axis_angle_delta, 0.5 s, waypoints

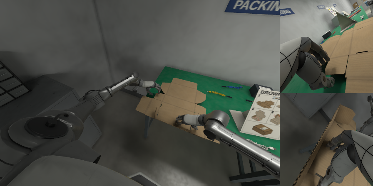R 567 -98 816, 25 -10 -96, 2 100 -9, 104, tips 9 -10 133, 25 112 135, 7 112 135, -11 113 131. L 739 199 853, 22 -44 -87, -40 77 -49, 45, tips 14 -20 134, 24 -81 135, 6 -82 135, -11 -82 132. Base. Head 27 45. Camera 128 38 1470, 63 32 -71, 45 -89 0

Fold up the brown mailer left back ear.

right position: -0.1 0.0 -0.5; rotation: -0.15 -0.99 0.07 3.6; thumb: 0.0 0.0 0.0; index: 0.0 0.0 0.0; middle: 0.0 0.2 0.0; ring: 0.0 0.0 0.0
left position: 1.2 -1.6 -1.8; rotation: -0.85 -0.50 -0.18 8.7; gripper: 4.5; thumb: 0.0 0.0 0.0; index: 0.0 0.0 0.0; middle: 0.0 0.0 0.0
base: 0.0 0.0 0.0
